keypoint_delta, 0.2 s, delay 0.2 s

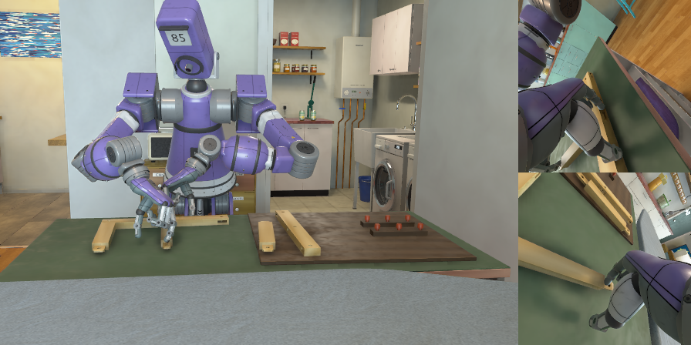R -254 353 1137, -12 96 -26, 98 7 -21, 39, tips 15 9 124, 16 82 125, 7 43 74, -10 40 66. L -237 359 1360, 8 91 -40, 98 0 20, 49, tips 15 -3 124, 16 -90 126, 6 -44 74, -10 -40 66. Base. Camera 1243, 0 17 99, 100 -1 0

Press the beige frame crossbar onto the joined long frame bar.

R502492491504499500496499503t500499500i508498501m500500500r500500500 L499498503496501500505501502t499495500i498501500m500500500r500499499 B500500500
